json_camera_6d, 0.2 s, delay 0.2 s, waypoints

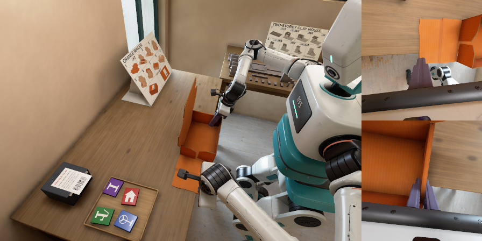R 167 14 1029, -31 61 73, 26 -69 68, 9. L 77 258 712, -5 44 90, 12 -89 44, 0. Base. Camera 1547, 6 -70 -71
{"right": {"position": [0.167, 0.014, 1.029], "rotation": [-0.915, -0.400, -0.053, 0.260, -0.685, 0.680], "gripper": 0.009}, "left": {"position": [0.077, 0.258, 0.712], "rotation": [-0.992, -0.128, 0.010, 0.120, -0.891, 0.438], "gripper": 0.000}, "base": [0.000, 0.000, 0.000]}

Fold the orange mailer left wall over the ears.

{"right": {"position": [0.167, 0.014, 1.033], "rotation": [-0.921, -0.386, -0.050, 0.261, -0.708, 0.656], "gripper": 0.000}, "left": {"position": [0.080, 0.316, 0.765], "rotation": [-0.998, 0.009, 0.067, 0.011, -0.956, 0.295], "gripper": 0.000}, "base": [0.000, 0.000, 0.000]}
